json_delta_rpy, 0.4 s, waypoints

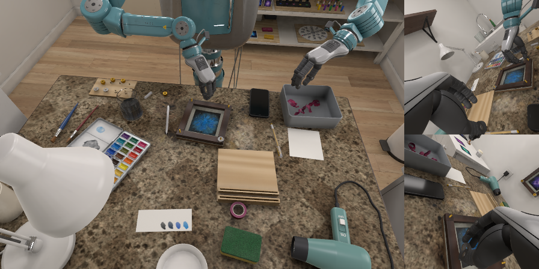R 442 31 80, 0 0 -100, 77 63 0, 13, tips 15 31 125, 24 58 125, 6 59 126. L 472 325 186, 22 -26 -94, -61 71 -34, 36, tips 14 -21 124, 21 -72 126, 4 -72 125. Base. Camera 1072 98 672, -60 -8 -80, -12 99 0

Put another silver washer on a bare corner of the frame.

{"right": {"position": {"x": 13.7, "y": 75.1, "z": -19.7}, "rotation": {"roll": 0.3, "pitch": -0.4, "yaw": 0.6}, "grip": 0.00, "thumb": {"thumb_x": -0.3, "thumb_y": 6.6, "thumb_z": -2.1}, "index": {"index_x": -1.0, "index_y": -2.5, "index_z": -0.2}, "middle": {"middle_x": -0.2, "middle_y": -3.9, "middle_z": -1.7}}, "left": {"position": {"x": 0.1, "y": -0.1, "z": -0.3}, "rotation": {"roll": -0.1, "pitch": 0.0, "yaw": 0.0}, "thumb": {"thumb_x": 0.1, "thumb_y": 0.1, "thumb_z": 0.0}, "middle": {"middle_x": 0.0, "middle_y": 0.3, "middle_z": 0.0}}, "base": {"forward": 0.2, "left": -0.2, "turn_left": 0.0}}
